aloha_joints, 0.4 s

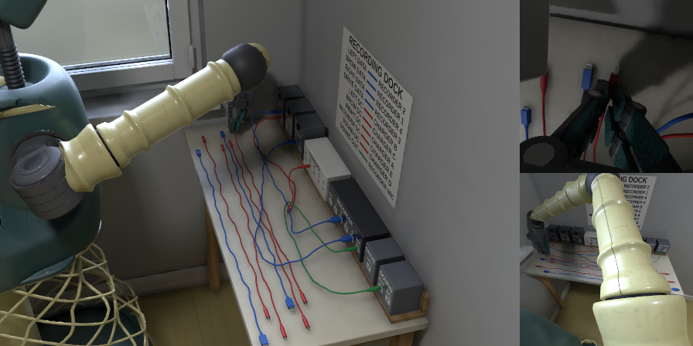R joints 109 -5 58 79 -50 -64 -9, 687 273 804, -19 5 -98, 95 -24 -19, 9. Torso joints 534. Base. Camera 76 -1419 1904, 31 75 -59, 92 -38 0
[1.902, -0.089, 1.019, 1.379, -0.869, -1.123, -0.164, 0.08, 0.534, 0.000, 0.000, 0.000]

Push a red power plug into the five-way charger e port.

[2.027, -0.032, 1.003, 1.424, -0.788, -1.141, 0.018, 0.00, 0.534, 0.000, 0.000, 0.000]
